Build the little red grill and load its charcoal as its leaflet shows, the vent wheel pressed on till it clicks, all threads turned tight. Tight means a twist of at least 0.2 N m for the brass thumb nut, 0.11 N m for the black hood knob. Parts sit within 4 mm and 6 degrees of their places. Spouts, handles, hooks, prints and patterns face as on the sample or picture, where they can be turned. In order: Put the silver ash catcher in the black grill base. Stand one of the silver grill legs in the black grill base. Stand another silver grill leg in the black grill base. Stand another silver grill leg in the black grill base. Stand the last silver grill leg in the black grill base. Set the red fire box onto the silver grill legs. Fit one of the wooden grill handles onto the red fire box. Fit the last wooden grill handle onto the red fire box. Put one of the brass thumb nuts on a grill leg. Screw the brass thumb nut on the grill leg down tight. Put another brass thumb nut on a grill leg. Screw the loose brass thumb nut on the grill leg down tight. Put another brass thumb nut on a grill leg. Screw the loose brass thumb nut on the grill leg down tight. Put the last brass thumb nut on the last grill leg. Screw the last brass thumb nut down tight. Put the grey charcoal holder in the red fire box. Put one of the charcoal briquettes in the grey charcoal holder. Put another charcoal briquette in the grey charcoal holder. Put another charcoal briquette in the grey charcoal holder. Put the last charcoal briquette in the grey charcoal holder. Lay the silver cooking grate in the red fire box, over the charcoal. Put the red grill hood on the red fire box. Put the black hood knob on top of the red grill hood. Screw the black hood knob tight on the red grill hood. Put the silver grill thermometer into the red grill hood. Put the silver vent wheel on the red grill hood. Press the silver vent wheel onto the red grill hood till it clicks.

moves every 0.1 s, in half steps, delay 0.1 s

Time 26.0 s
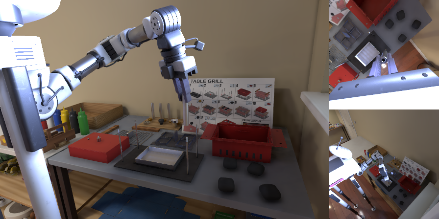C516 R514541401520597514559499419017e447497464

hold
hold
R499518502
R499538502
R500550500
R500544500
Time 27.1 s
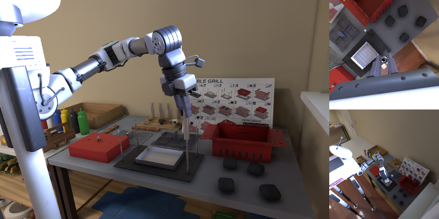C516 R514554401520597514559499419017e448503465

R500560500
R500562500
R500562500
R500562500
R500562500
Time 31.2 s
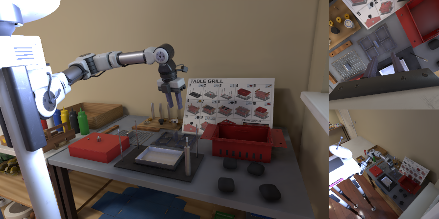C516 R509563463516597518576500435038e414513481

R488514615500488500500
R488514615502488501500
R488514615503490499500e485522505
R488512615503490499500
R488512615500488500500
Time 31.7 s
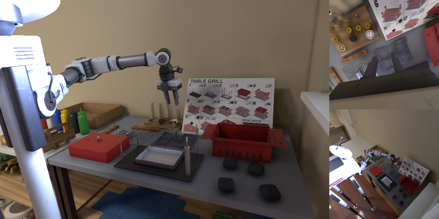C516 R507566492514597519582500442038e408517483

R491512614500488500500
R491514614500488500500
R489514613503490499500
R489514613503490499500
R489512611502490501500
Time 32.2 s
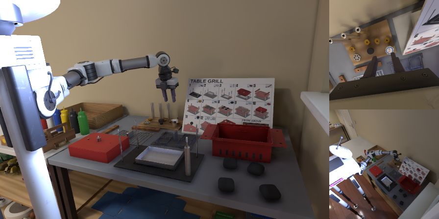C516 R504570521512597520587499451038e411520483

R491512605500490500500
R492510593500490500500
R494508570503492499500
R498504546503496499500
R501502522
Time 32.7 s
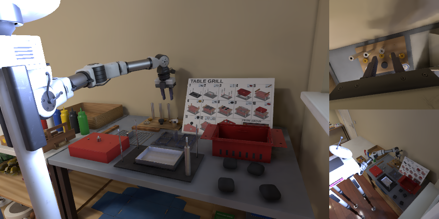C516 R502573546511597522591499458038e422523481

R502500507
hold
hold
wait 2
R501516498
R503534499
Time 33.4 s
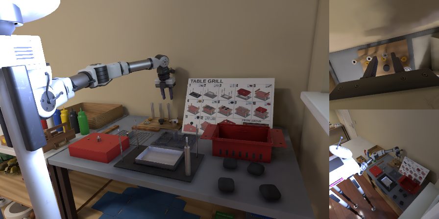C516 R502573549511597522591499458038e424523481

R501552498
R502556501
R500548500
R500534500
R500516500
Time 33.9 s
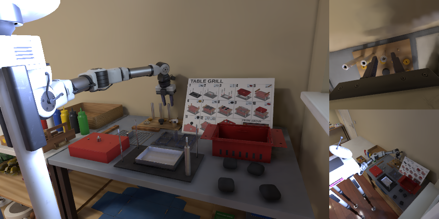C516 R502584548511597522591499458038e423529482

hold
hold
R500500500500500500462
hold
hold
hold
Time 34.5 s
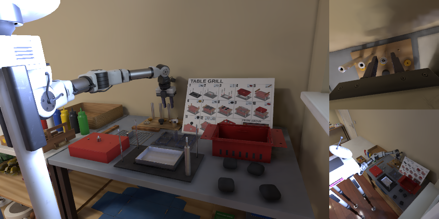C516 R502586548511597522591499458023e423530482

hold
hold
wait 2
R500478500
R499458496500498500500
R489440477500486500500
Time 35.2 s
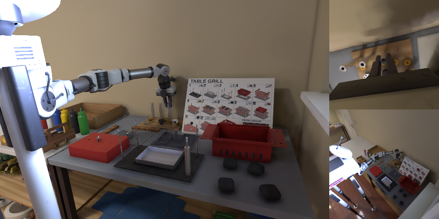C516 R502582548511597522591499459017e423528482

R479438452500472500500
R470442430499464502500
R466452417499460502500e439468503
R462460412500460500500e437474503
R461464409500458500500
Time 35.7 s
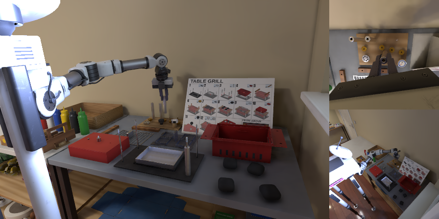C516 R496570534504597525599500483017e412520483

R461466407498458499500
R462468405497458501500
R461468407499460502500
R462468405499460502500
R462468405500458500500
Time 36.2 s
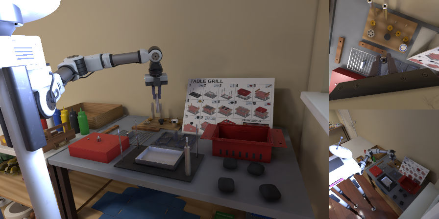C516 R486562511496597525598500518017e400513482

R462468405498458499500
R462468405498458499500
R462466405498458499500
R460466405500458500500
R461468403500458500500
